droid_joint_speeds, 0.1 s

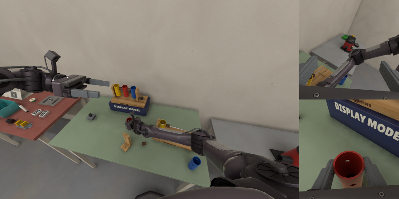R joints 39 19 -73 68 6 -32 -121, 656 -6 109, 78 25 -57, 31 -95 0, 49. L joints 71 52 -48 97 -60 55 -103, 471 60 579, -23 -95 -19, -94 17 30, 110. Torso joints 880. Base. Camera 137 -22 797, 71 -21 -68, -28 -96 0

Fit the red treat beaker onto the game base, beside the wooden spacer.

[-0.08, 0.47, 0.07, 0.85, -0.09, -0.32, 0.03, 0.63, -0.01, 0.00, 0.01, 0.02, 0.01, -0.01, 0.01, 0.00, 0.000, 0.000, 0.000, 0.00]
